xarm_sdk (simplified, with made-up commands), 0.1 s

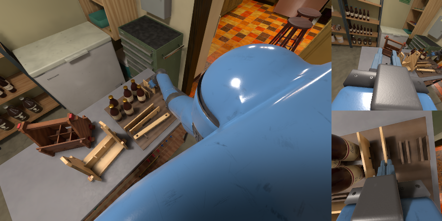R 668 -504 74, 50 0 -87, 0 -100 0, 6. L 270 403 445, 96 -24 -13, -24 -97 5, 26. Base. Camera 78 -50 878, 37 -39 -84, -72 -69 0
right.set_servo_cartesian([667.8, -504.2, 74.4, -179.7, -30.0, -0.1])
right.set_gripper_position(53)
left.set_servo_cartesian([269.9, 402.7, 444.8, 159.0, -82.1, 7.1])
left.set_gripper_position(236)
base.move(0.0, 0.0, 0.0)

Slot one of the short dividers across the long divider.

right.set_servo_cartesian([668.0, -504.4, 74.6, -179.7, -30.0, 0.0])
right.set_gripper_position(3)
left.set_servo_cartesian([269.9, 402.5, 444.8, 159.0, -82.1, 7.1])
base.move(0.0, 0.2, 0.0)
